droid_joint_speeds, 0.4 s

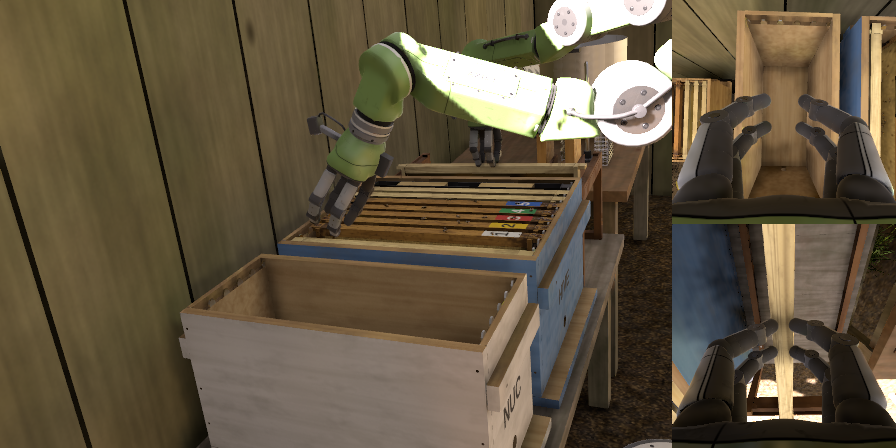R joints 31 35 30 15 29 -97 89, 563 -486 801, 0 0 -100, 0 -100 0, 11, tips 18 -13 144, 18 14 145, -18 14 145, -18 -16 146. L joints 14 -25 75 61 37 -98 106, 575 290 937, 50 0 -87, 0 -100 0, 30, tips 18 23 147, 18 -23 146, -18 -23 147, -18 23 146. Torso joints 728. Base. Camera 72 1151 1276, 47 -82 -33, -88 -46 -13

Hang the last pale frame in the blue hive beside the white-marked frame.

[0.00, -0.03, 0.04, 0.04, 0.02, -0.05, 0.02, 1.00, 0.000, 0.000, 0.000, 0.000, 0.000, 0.000, 0.000, 0.000, 0.000, 0.000, 0.000, 0.000, 0.00, 0.00, 0.01, 0.00, 0.01, -0.02, 0.01, 0.76, 0.000, 0.000, 0.000, 0.000, 0.000, 0.000, 0.000, 0.000, 0.000, 0.000, 0.000, 0.000, -0.005, 0.000, 0.000, 0.000]
